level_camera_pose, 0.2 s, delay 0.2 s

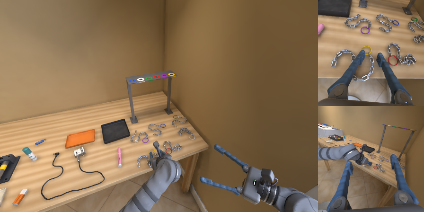R 199 484 291, -78 12 62, 56 -33 77, 124. L -16 683 467, -21 64 74, 96 0 28, 39. Camera 702, 0 59 81, 100 0 0
R550621323422512562556467577124 L496671367479564574596500528039

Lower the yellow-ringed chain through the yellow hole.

L496672367479565573596500528000
